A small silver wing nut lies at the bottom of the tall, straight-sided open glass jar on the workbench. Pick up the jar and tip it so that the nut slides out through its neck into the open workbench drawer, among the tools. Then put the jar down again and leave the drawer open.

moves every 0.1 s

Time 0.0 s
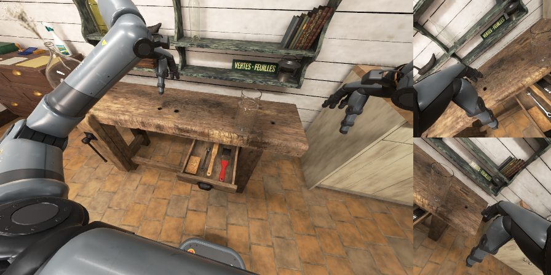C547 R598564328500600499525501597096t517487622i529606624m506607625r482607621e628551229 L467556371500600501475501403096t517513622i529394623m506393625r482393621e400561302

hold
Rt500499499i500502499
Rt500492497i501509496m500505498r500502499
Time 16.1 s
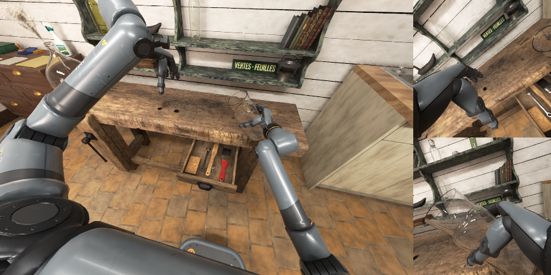C547 R549599372440547565558470575095t516489622i529603624m506597625r483599623e573617240 L468557371500600501475501403096t517513622i529394623m506393625r482393621e400561302

R503499514503501517500i500477504r500496501e501498507
R503500515503501518500i499476504r500496501e499498508
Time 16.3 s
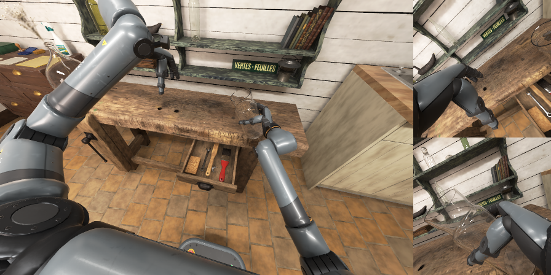C547 R550598376435537566562476574095t515489622i529603624m506597625r483599623e573616242 L468557371500600501475501403096t517513622i529394623m506393625r482393621e400561302

R503500515503501518500i499477504r500496500e497498509
R503500515503500517500t500518502i500478504r500496500
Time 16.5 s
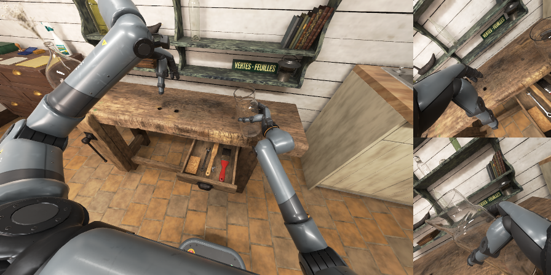C547 R550598379431525568566484574095t515489622i529602625m506597625r483599623e573616244 L468557371500600501475501403096t517513622i529394623m506393625r482393621e400560302

R503502516503500517500i500478504r500495501
R502504515503501516500i499478504r500494501
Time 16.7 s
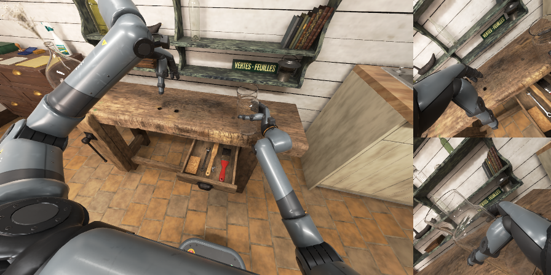C547 R551599383428514568567491573095t515489622i529603624m506598625r483599622e571615246 L468557371500600501475501403096t517513622i529394623m506393625r482393621e400560302

R501507512502501513500t501517502i499477504m499480499r500495501
R501511508501501510500i499477504m499480499r500495501
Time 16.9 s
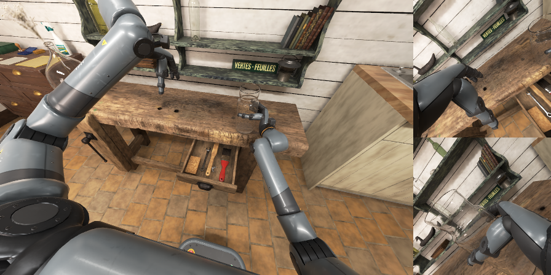C547 R551600386427505568568497573095t515489622i529603624m506598625r483599623e568615248 L468557371500600501475501403096t517513622i529394623m506393625r482393621e400560302

R501513505501501505500i499477504m499480499r500495501
R501512502500500502500i499478504m499480499r500495501
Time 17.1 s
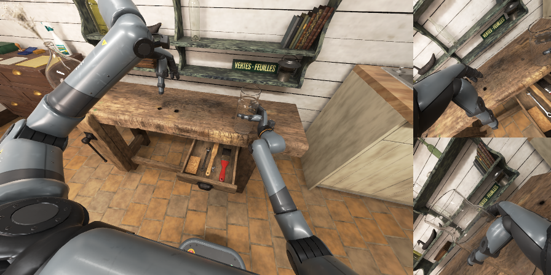C547 R551604387428501569569499572095t515489622i529603624m506598625r483599623e566615249 L468557371500600501475501403096t517513622i529394623m506393625r482393621e400560302

R501508500500500501500i499478504m499480499r500495501
R500504499i499478504m499480499r500495501
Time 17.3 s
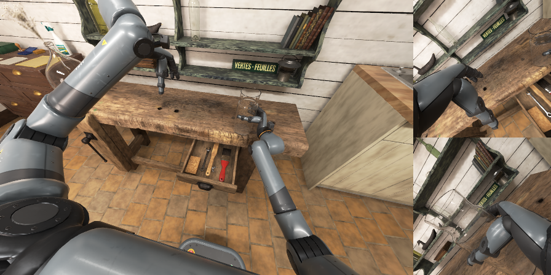C547 R552605388427500569569500573095t516489622i529603624m506598625r483599623e567615249 L468557371500600501475501403096t517513622i529394623m506393625r482393621e400560302

Ri499477504m499480499r500496501
Rt500517502i499477504m499480499r500496501
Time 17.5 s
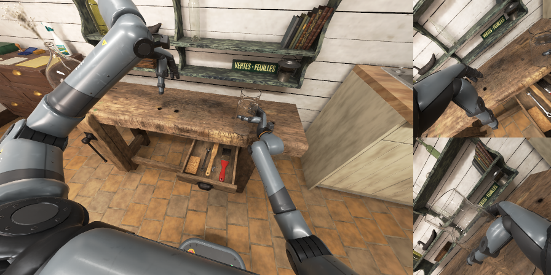C547 R552606388427500569569500573095t517489622i529603624m506598625r483599623e566615249 L468556371500600501475501403096t517513622i529394623m506393625r482393621e400560303

Ri499477504m499480499r500496500
Ri500480504m499485499r500496500
R500502499t500508502i500490503m500491500r500498500
